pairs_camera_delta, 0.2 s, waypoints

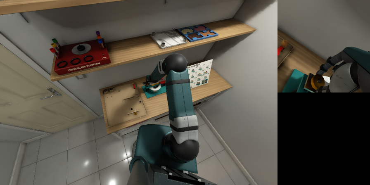R 99 -101 988, 0 52 85, -13 -84 52, 8, tips 7 31 124, 24 64 126, 7 44 70. Base. Head 10 58. Camera 963, 0 -53 -85

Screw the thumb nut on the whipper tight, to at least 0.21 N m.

position x=+0 y=+1 z=-1 rotation rx=-0.1 ry=-0.1 rz=+0.0 grip=-8 thumb thumb_x=+13 thumb_y=+15 thumb_z=-5 index index_x=-6 index_y=-16 index_z=-6 middle middle_x=+0 middle_y=+0 middle_z=-1 | base forward=+0 left=+0 turn_left=+0.0 | head pan=+0.1 tilt=+0.0
